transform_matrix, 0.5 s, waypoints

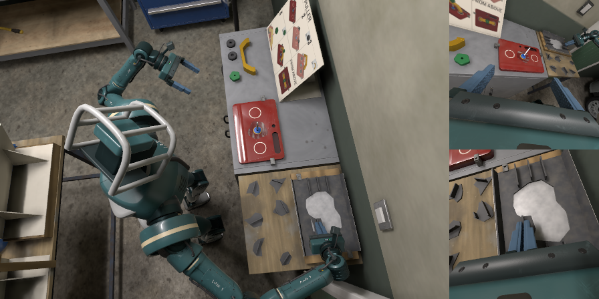R 527 -352 72, 18 65 -74, 96 -27 0, 3. L 294 331 249, 62 -59 -52, -53 -80 28, 110. Base. Camera 285 -350 1269, 2 33 -94, 93 -36 -11
right matrix: 0.201 0.964 0.176 0.527 0.716 -0.267 0.645 -0.352 0.669 -0.003 -0.743 0.072; gripper: 0.003
left matrix: 0.577 -0.529 0.623 0.294 -0.101 -0.802 -0.588 0.331 0.811 0.277 -0.516 0.249; gripper: 0.110
base: 0.000 0.000 0.000

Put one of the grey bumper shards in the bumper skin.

right matrix: 0.204 0.961 0.185 0.535 0.708 -0.276 0.650 -0.323 0.675 -0.002 -0.737 0.065; gripper: 0.000
left matrix: 0.576 -0.529 0.623 0.294 -0.101 -0.802 -0.589 0.331 0.811 0.277 -0.516 0.249
